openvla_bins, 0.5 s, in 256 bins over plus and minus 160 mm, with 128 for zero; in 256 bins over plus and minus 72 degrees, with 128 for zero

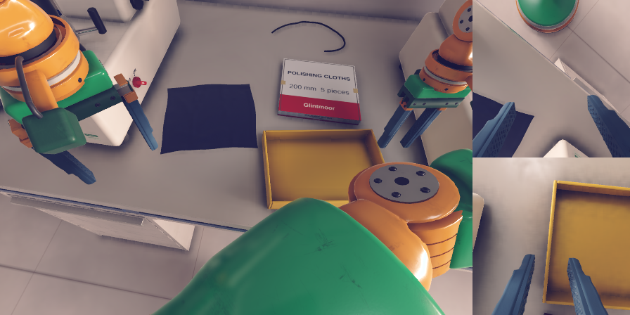R 319 -33 473, 0 63 78, -100 2 -1, 36. L -159 0 321, 0 50 86, -81 50 -29, 80. Camera 1297, 0 -50 -87

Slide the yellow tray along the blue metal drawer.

128 152 166 128 128 129 115 128 128 128 128 128 128 255
